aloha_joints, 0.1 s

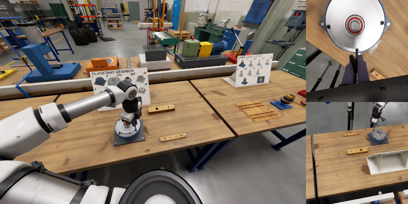R joints -95 108 85 130 73 81 -110, 560 164 144, 1 -1 -100, 96 -26 1, 5. Torso joints 690. Base. Camera 252 13 607, 72 12 -68, 16 -99 0
[-1.657, 1.893, 1.481, 2.273, 1.266, 1.421, -1.914, 0.04, 0.690, 0.000, 0.000, 0.000]

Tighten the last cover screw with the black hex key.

[-1.648, 1.868, 1.490, 2.271, 1.287, 1.437, -2.314, 0.00, 0.690, 0.000, 0.000, 0.000]
